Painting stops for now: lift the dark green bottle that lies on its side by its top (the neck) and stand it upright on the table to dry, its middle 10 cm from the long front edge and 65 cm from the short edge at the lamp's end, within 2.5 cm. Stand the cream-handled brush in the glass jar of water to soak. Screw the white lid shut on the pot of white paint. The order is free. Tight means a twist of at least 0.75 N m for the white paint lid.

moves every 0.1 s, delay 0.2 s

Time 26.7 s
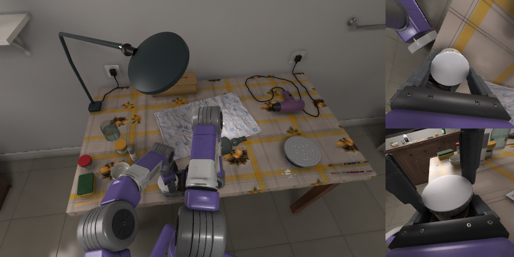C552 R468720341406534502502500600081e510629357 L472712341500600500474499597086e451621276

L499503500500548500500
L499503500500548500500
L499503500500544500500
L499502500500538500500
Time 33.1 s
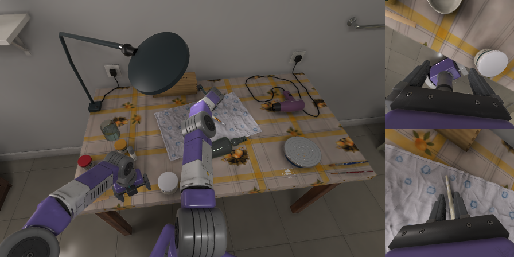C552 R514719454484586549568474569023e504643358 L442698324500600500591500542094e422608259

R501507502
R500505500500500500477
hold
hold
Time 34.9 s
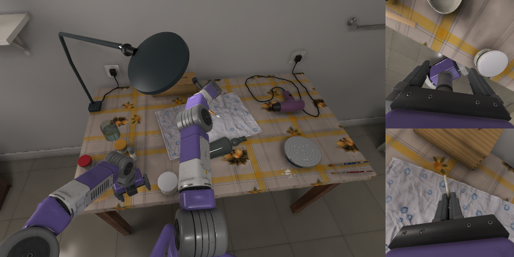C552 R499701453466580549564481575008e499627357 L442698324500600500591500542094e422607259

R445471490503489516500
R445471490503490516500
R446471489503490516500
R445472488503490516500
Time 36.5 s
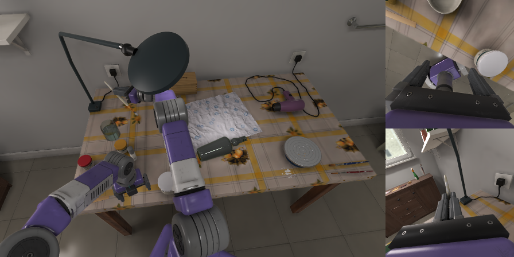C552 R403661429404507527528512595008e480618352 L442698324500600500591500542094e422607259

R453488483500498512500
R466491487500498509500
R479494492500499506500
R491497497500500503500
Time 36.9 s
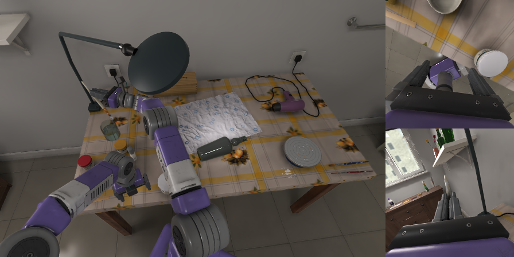C552 R383656422403490524522516596008e472626351 L442698324500600500591500542094e423607259

hold
hold
hold
hold
R500500500
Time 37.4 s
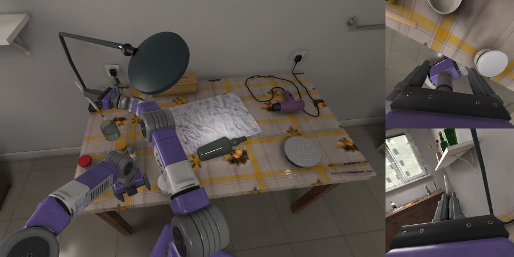C552 R381655421404487524521517596008e471627351 L442698324500600500591500542094e422607259

R500501500
R500505500500500501500
R500511500e497510500
R501519500500500502500e495518500
R501525499501500503500
R503530498
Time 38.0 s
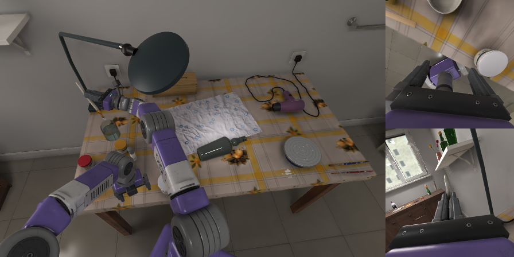C552 R381659421404486524521517596008e469631351 L442698324500600500591500542094e422608259

R504531497
R505532497
R505532497
R504529497
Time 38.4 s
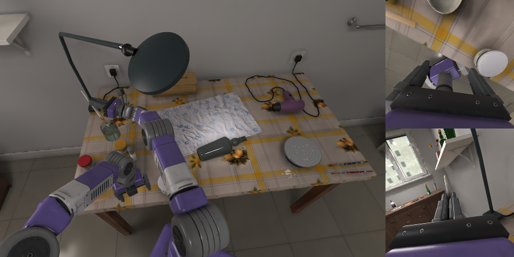C552 R382672420404484523521517596008e469643351 L442698324500600500591500542094e422608259

R504523497
R502515498
R501509499
hold
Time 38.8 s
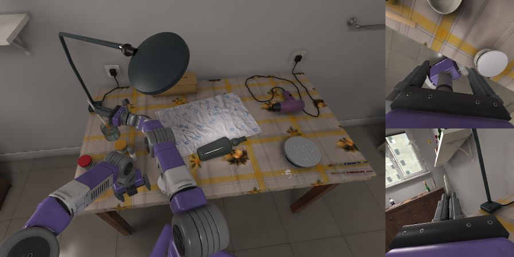C552 R384683419404484523521517596008e470652350 L442698324500600500591500542094e422608259

hold
R500500500500500500500
hold
hold
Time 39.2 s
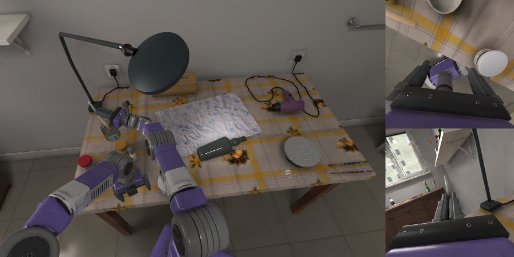C552 R384684419404483523521517596008e470653350 L442698324500600500591500542094e422608259

hold
R500500500500500500540
R500500500500500500540
R500500500500500500540
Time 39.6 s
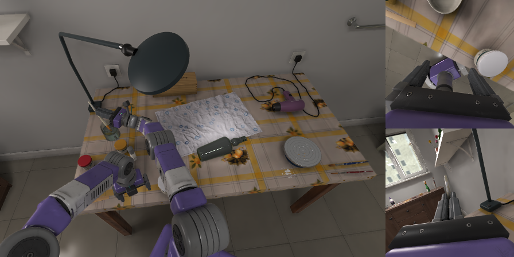C552 R384684419404483523521517596008e470653350 L442698324500600500591500542094e422608259

R500500500500500500540
R500500501500500500537
hold
hold
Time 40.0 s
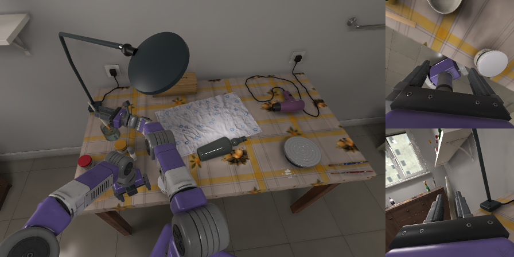C552 R384684419404483523521517596045e470653350 L442698324500600500591500542094e422608259

R500500500
hold
R506502498499500500500 L495502496
R515504496 L489505490
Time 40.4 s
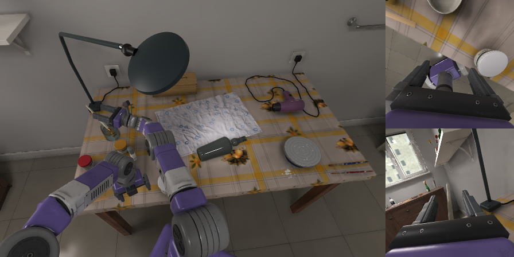C552 R384684419404483523521517596060e470653350 L442698324500600500591500542094e422608259

R528504493 L478510480500499500500
R539503490499500499500 L468515472500498500500
R546501488498499498500 L463517467500497500500
R549499487497497497500 L463518466
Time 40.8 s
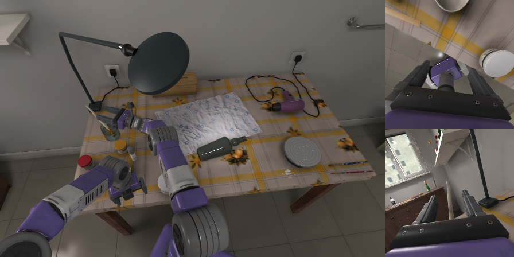C552 R392685417404484524521518596060e476643354 L435702318500600500590500543094e416607253

R552497486494495496500e525467505 L462518466500498500500
R555495484491494494500e525463502 L461518465500497500500
R557493483490493492500e524464500 L462518465500497500500
R559492482489492492500 L462518465500498500500
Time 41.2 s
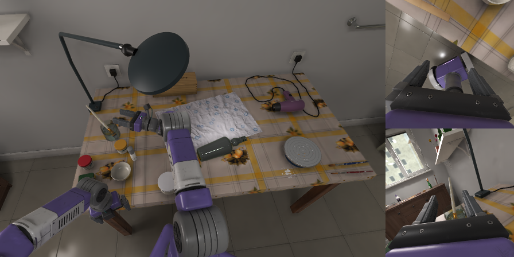C552 R414685411403490521518524595060e488628356 L419710303500600500589500546094e406607242

R560492482489492492500 L464517468500498500500
R559492482489492491505 L466516470500498500500
R558493483490491490500 L474512477
R558495485491490489500 L483508485500499500500
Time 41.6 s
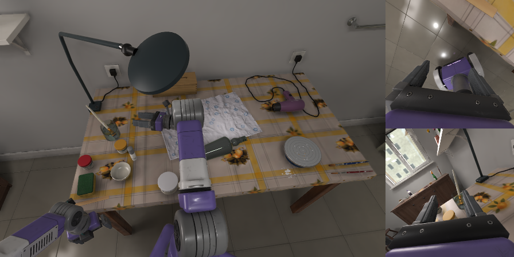C552 R439681403401505511512537592060e498615354 L403717289501600501587499549094e398609231

R557498487493490488500 L492504493
R555500488494490487500
R553503490496489485500
R553505492498488483500 L500500500
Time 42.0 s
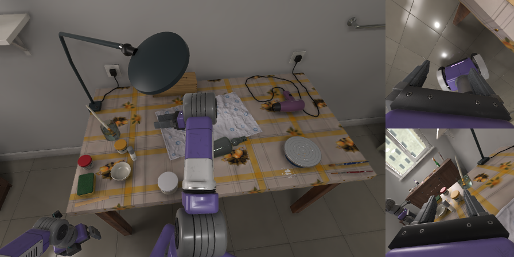C552 R464679396402522497507546588065e506609352 L396720283501600501586499550094e396610228

R551507493500487482500e505503501
R550509495501487481500
R548511497503486480500
R548513499504485478500
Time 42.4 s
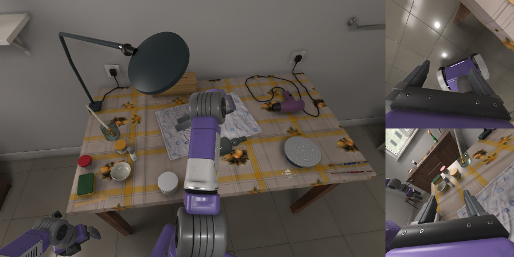C552 R486682393413545479503547588065e510610353 L396720283501600500586499550094e396610228

R547515501506484477500
R547515503507483477500
R547515503507483478500
R547515503506483478500
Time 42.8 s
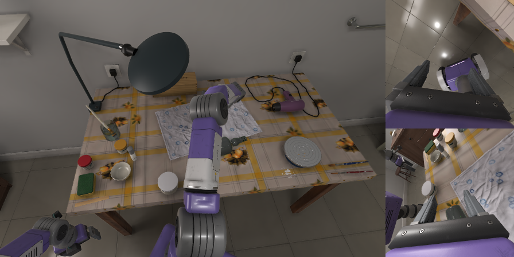C552 R507687393439572467498541591065e510613353 L396720283501600500586499550094e396610228

R547514504506483477500
R548513505507483477500
R549512505507483477500
R548512505507483477500
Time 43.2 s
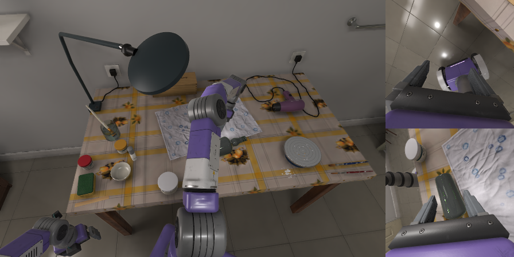C552 R528693394475590463487535593065e508615354 L396720283501600500586499550094e396610228

R547512505507484478500
R544511505507485479500e483501501
R535507505505488483500e485502500
R523504503504492489500e490502501
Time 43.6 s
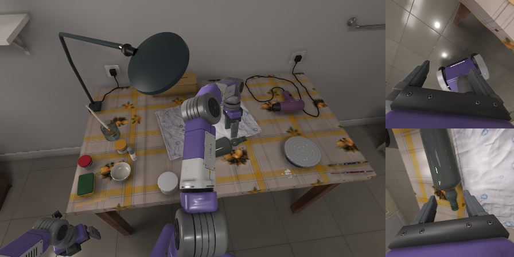C552 R549698396514595471475532591065e502615355 L396720283501600500586499550094e396610228

R511503502502496494500e494501500
Re497501500
R500501500
hold
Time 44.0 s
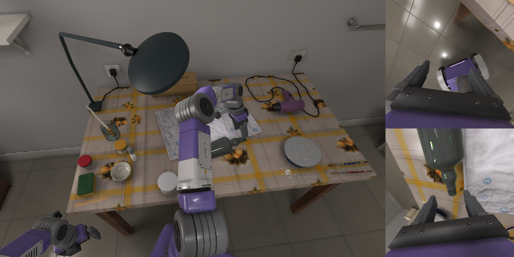C552 R557700397531592477470532590065e500616355 L396720283501600500586499550094e396610228

hold
R501507499
R501516497501499500500
R503525496
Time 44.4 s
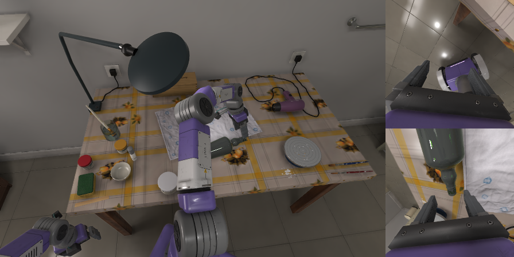C552 R558701397531592477470532590065e500616355 L396720283501600501586499550094e396610229

R504530495501499501500
R506528495
R506522495
R505514497
